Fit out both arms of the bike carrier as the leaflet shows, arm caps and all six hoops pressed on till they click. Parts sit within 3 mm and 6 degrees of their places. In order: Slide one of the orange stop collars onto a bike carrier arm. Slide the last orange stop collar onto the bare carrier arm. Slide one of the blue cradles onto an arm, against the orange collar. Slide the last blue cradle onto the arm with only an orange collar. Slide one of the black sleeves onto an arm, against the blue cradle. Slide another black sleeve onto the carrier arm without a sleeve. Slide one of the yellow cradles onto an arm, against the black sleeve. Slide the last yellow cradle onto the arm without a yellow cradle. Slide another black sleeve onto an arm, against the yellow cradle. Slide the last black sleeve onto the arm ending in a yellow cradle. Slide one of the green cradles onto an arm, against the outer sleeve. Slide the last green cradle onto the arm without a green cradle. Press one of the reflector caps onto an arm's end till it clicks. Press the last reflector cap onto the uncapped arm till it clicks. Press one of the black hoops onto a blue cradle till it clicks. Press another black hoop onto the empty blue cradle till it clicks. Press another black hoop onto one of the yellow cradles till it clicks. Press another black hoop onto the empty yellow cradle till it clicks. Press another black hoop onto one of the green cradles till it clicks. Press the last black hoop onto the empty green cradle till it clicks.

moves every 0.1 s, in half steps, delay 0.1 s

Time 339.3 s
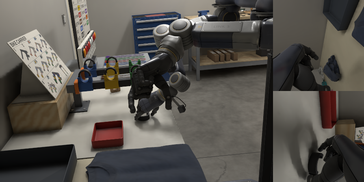C520 R500640540472576558410500456044t515506625i515587625m506543575r490540566l479539559e530561590 L506573409505564424600501507049t515497624i515410626m506456574r490460566l479461560e598537412

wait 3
Rt500503500i500496500
Ri500495500
Rt500504500i500495500
Rt500503500i500495500
Rt500503500i500495500
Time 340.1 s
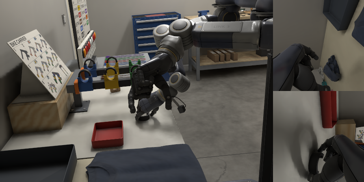C520 R500640540472577558410500456037t515510625i515581625m506543575r490540566l479539559e530561590 L506573409505565424600501507049t515497624i515410626m506456574r490460566l479461560e598537412

Rt500503500i500495500
Rt500499500i499500500
Rt500505499i500494499m500500499r500500499
Rt501512499i501488499m500500497r500500497l500500497
Rt501518498i502483497
Rm500500497r500500497
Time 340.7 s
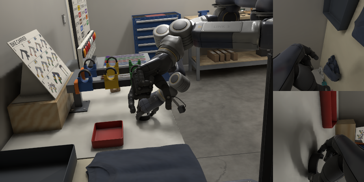C520 R500640540472577558410500456034t515512624i515578625m506544572r490540564l479539558e530561590 L506573409505565424600501507049t515497624i515410626m506456574r490460566l479461560e598537412

Rt501519498i502482497m500500497r500500497l501500498
Rm500500497r500500497l501501498
Rm500500497r500500497l500500498
Rt501519497m500500497r500500497l500500498
hold
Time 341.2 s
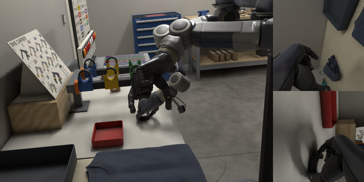C520 R500640540472577558410500456033t515512625i515577625m506544568r490540560l479540554e530561590 L506573409505565424600501507049t515497624i515410626m506456574r490460566l479461560e598537412

Rm500500497r500501498l500501498
hold
hold
R503482503m500501498r499501499l500501499e497486503
R505462506497500500500e495476510
R514436512493502498500e493458531
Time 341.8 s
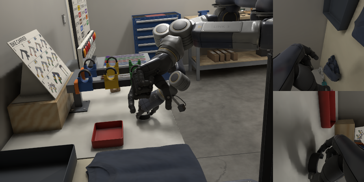C520 R500636540472577557410500456033t515513624i515578625m506545563r490541557l478541552e530558592 L506573409505565424600501507049t515497624i515410626m506456574r490460566l479461560e598537412

R523414519487502495500r500501499e496450548
R530404527478504494500e502448572
R537404534469508493500
R540408537466508490500
R541416538466508490500
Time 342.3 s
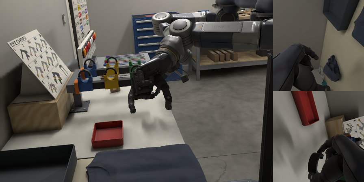C520 R509612547479590539408496461033t515513624i515578625m506545563r490542556l478542551e532546612 L506573409505565424600501507049t515497624i515410626m506456574r490460566l479461560e598538412

R537422542465508492500e540474599
R531424545464508490500
R522428550465508489500
R516434556466508490500
R509438563466506490500
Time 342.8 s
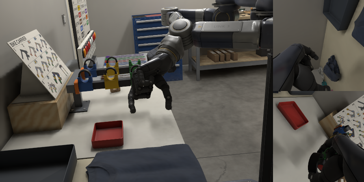C520 R516593558489599509405492470033t515513624i515578625m506545563r490542556l478542551e548543641 L506573409505565424600501507049t515497624i515410626m506456574r490460566l479461560e598537412

R503442565465506489500e608518596
R495446568464508490500e615526582
R489452570465508492500
R483456573465508492500
R479458574465508492500
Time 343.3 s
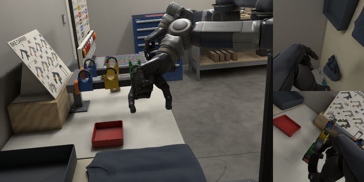C520 R515578575497597476403492479033t515513624i515578625m506545563r490542556l478542551e578552661 L506573410505564424600501507049t515497624i515410626m506456574r490460566l479461560e598537412

R475462576464506490500
R473466577464506490500
R470468580466508490500e540538501
R468470580466508490500e523528498
R462472582465506492500e509526495
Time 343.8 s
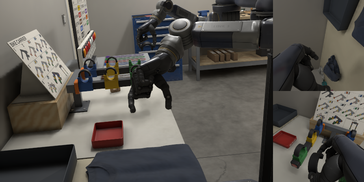C520 R506568596503584445401495488033t515513624i515578625m506545563r490542556l478542551e591564663 L506573410505564424600501507049t515497624i515410626m506456574r490460566l479461560e598537412

R457478586465506492500
R454490589466508490500
R453506588471506492500
R458538575482504495500
R468566557e486524488
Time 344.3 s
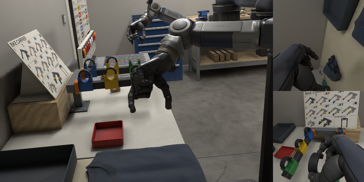C520 R494568618504565424400500494033t515513624i515578625m506545563r490542556l478542551e588571660 L506573410505564424600501507049t515497624i515410626m506456574r490460566l479461560e598537412

R482572533e499524490
R492566515e503526489
R500552506e503526489
R501538501e503520492
R501520501e502510496
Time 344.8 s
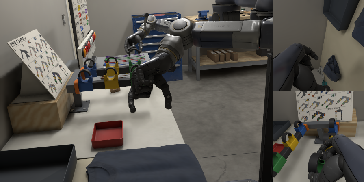C520 R491585623504564424400500494033t515513624i515578625m506545563r490542556l478542551e588578657 L506573410505564424600501507049t515497624i515410626m506456574r490460566l479461560e598537412

Re499502499
hold
hold
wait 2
R503500497497500500500
R502502496
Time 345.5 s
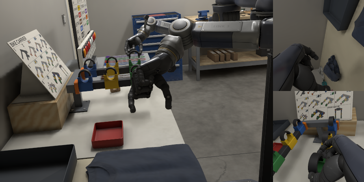C520 R491586623504564423400500494033t515513624i515578625m506545563r490542556l478542551e588579656 L506573410505564424600501507049t515497624i515410626m506456574r490460566l479461560e598537412

R502502496
R502504496499502499500
R503508497
R503510500
R503512500
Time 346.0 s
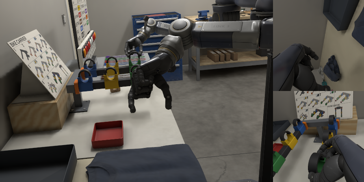C520 R491588622504563423400501495033t515513624i515578625m506545563r490542556l478542551e589580656 L506573410505564424600501507049t515497624i515410626m506456574r490460566l479461560e598537412

R500512500
R500510500
R503506500
hold
hold
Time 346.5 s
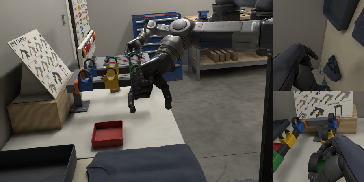C520 R491590622504563423400501495033t515513624i515578625m506545563r490542556l478542551e589581655 L506573410505564424600501507049t515497624i515410626m506456574r490460566l479461560e598537412

hold
R501510499t501526495i503473493r500501500
R501520499t501530494i503469492
R503522500t502532493i504468491
R503528500t500532492r500501499e503506497
R501532499
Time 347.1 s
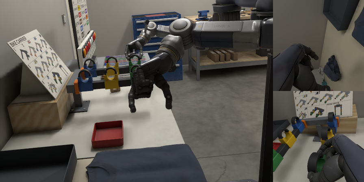C520 R491592623503563422400499496033t518513624i517577625m506545563r490543556l478542551e589582655 L506573410505564424600501507049t515497624i515410626m506456574r490460566l479461560e598537412

R502532496t499532493i501468491
R502532496
R503528494
R503516494
R503502494
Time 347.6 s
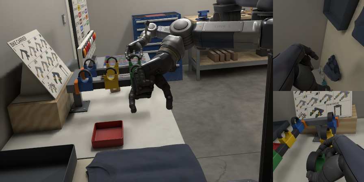C520 R491592623502562422400498496033t520514624i518577626m506545563r490543556l478542551e589583654 L506573409505565424600501507049t515497624i515410626m506456574r490460566l479461560e598538412

R502494496
R503488497
hold
R504492499t503532492
hold
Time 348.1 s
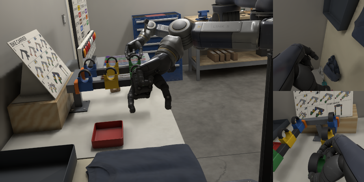C520 R491591622504563423400501495033t515513624i515577625m506545563r490543556l478542551e589582655 L506573410505564424600501507049t515497624i515410626m506456574r490460566l479461560e598537412

hold
R503498500t504525496i503476495
R503500500t501508499i500492499
Rt500499500i500501500
R501500499t500498500i500502500
Rt500497500i501503500
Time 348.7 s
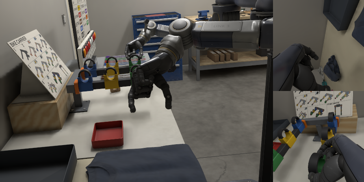C520 R491591622504563423400501495036t515511624i515579625m506545563r490543556l478542551e589582655 L506573410505564424600501507049t515497624i515410626m506456574r490460566l479461560e598537412

Rt500496500i500503500
R503500500t500490500i500511500m500499505r500498504l500499501
Rt500493500m500498507r500499503l500498505
Ri500506500m500499507r500498506l500499504
R504500499m500500506r500499504
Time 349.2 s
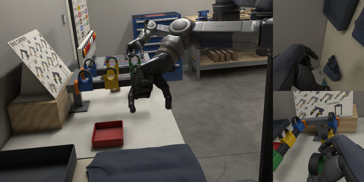C520 R491591622504563423400501495049t515502624i515590626m506543569r490542559l478540554e589582655 L506573410505564424600501507049t515497624i515410626m506456574r490460566l479461560e598537412

Rr500500504l500500502
R503500500t500501500m500501503r500500502
Rr500500502l500500502
Rm500500501r500500502
R501494504r500500502l501500502
R501486513r500499501
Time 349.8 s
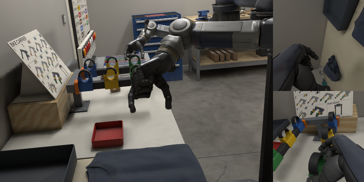C520 R491591622504563423400501495049t515503624i515591626m506544574r490541565l478540558e589582655 L506573410505564424600501507049t515497624i515410626m506456574r490460566l479461560e598537412

R500470527
R503450541l500499501e491462517
R509432536e494456520
R518418516e501458518
R534418496e515468516
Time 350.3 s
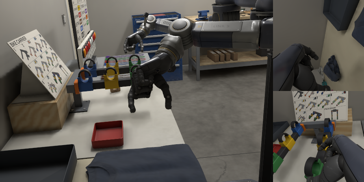C520 R492579630504563423400501495049t515503624i515591626m506543574r490540566l478539560e588573659 L506573410505564424600501507049t515497624i515410626m506456574r490460566l479461560e598537412

R553428481e532480514
R566438474e543490511
R570448476e546494509
R559460481
R540474487
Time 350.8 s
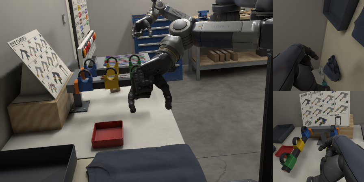C520 R507561625504564423400501496049t515503624i515590626m506543574r490540566l478539560e599569662 L506573410505564424600501507049t515497624i515410626m506456574r490460566l479461560e598538412

R523486492
hold
R504498499
hold
hold
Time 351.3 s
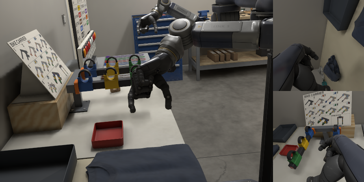C520 R511559623504563423400501495049t515503624i515591626m506543574r490540566l478539560e601569662 L506573410505564424600501507049t515497624i515410626m506456574r490460566l479461560e598538412

hold
hold
hold
hold
hold
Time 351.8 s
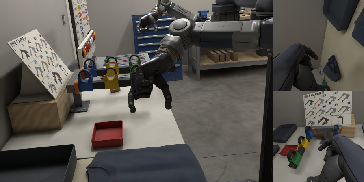C520 R511559623504563423400501495049t515503624i515591626m506543574r490540566l478539560e601569662 L506573410505564424600501507049t515497624i515410626m506456574r490460566l479461560e598538412

done
